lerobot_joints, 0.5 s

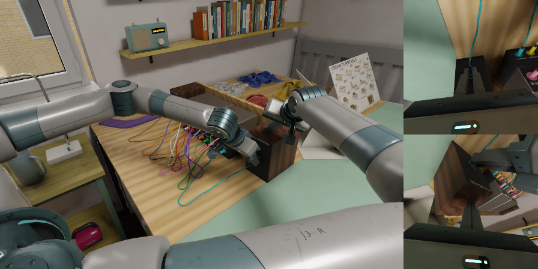R joints 92 52 -91 95 88 -43 35, 775 -227 197, 56 48 -68, -29 88 38, 0. L joints 88 -4 -96 80 56 -71 73, 696 -204 88, 54 -18 -82, 32 95 0, 12. Torso joints 671. Base. Camera 98 -420 595, 69 50 -53, 56 -83 -7
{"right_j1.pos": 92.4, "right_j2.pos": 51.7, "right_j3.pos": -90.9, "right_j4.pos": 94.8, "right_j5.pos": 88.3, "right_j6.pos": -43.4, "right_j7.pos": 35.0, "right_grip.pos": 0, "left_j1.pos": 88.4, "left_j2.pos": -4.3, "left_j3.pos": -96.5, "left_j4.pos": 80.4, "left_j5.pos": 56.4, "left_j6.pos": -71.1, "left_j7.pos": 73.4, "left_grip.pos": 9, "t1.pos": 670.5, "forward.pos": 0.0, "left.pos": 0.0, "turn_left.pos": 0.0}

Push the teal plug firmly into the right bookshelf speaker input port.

{"right_j1.pos": 91.4, "right_j2.pos": 50.7, "right_j3.pos": -91.7, "right_j4.pos": 93.6, "right_j5.pos": 89.5, "right_j6.pos": -44.3, "right_j7.pos": 34.4, "right_grip.pos": 5, "left_j1.pos": 88.4, "left_j2.pos": -4.4, "left_j3.pos": -96.5, "left_j4.pos": 80.2, "left_j5.pos": 56.3, "left_j6.pos": -71.0, "left_j7.pos": 73.3, "left_grip.pos": 21, "t1.pos": 669.4, "forward.pos": 0.3, "left.pos": -0.1, "turn_left.pos": 0.0}
